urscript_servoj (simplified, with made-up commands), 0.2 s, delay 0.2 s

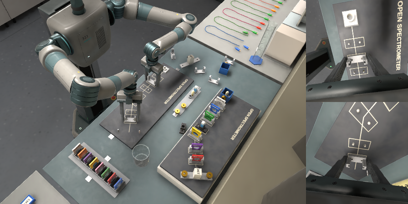R joints 110 17 -126 127 -100 76 -17, 492 -146 24, 21 -31 -93, 82 57 0, 75. L joints 74 37 -83 135 79 -98 6, 418 139 18, 0 0 -100, 100 0 0, 75. Torso joints 748. Base. Camera 1043 -646 1243, -35 45 -82, 78 62 0
right: servoj([1.9160, 0.3034, -2.2057, 2.2154, -1.7421, 1.3196, -0.2993])
right: rq_move(107)
left: servoj([1.2924, 0.6517, -1.4419, 2.3562, 1.3811, -1.7018, 0.1068])
left: rq_move(107)
set_torso([0.748])
set_base([0.000, 0.000, 0.0000])

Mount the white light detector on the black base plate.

right: servoj([2.0419, 0.4087, -2.1405, 2.2427, -1.6266, 1.3313, -0.5119])
left: servoj([1.3882, 0.6713, -1.3612, 2.3741, 1.5358, -1.7449, 0.1941])
set_base([0.000, 0.000, -0.0003])
